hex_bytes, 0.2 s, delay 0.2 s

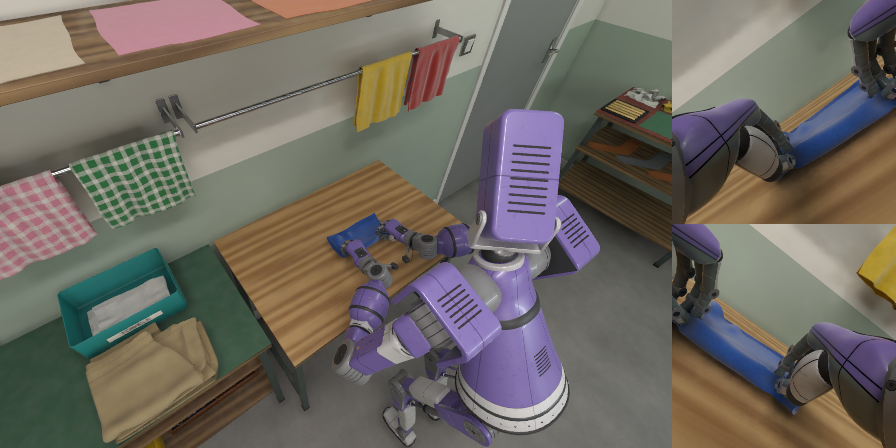R 205 1027 844, -36 83 43, -54 -56 63, 0, tips 16 44 122, 23 59 126, 4 57 125, -12 52 122. L 79 1026 756, -28 83 48, 42 55 -72, 1, tips 19 -42 122, 23 -59 126, 5 -57 125, -12 -52 122. Base. Camera 1052, 2 75 66, 100 -2 0

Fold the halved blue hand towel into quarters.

8008B37428697F7805FFF8008008008008008008008008008008008007F774B73F7AB7FF801FFF8008008008008008008008008007FF80D7FE800800800
